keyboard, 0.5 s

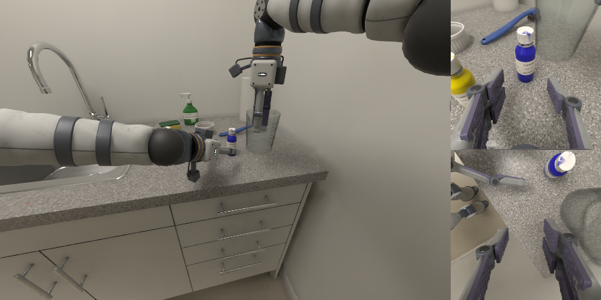R 92 140 397, 0 100 0, 33 0 95, 46. L -10 233 416, 42 45 79, 88 0 -47, 57. Camera 295, 0 50 87, 100 0 0

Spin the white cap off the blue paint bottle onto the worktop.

R> x1 L> d20 f12 w36
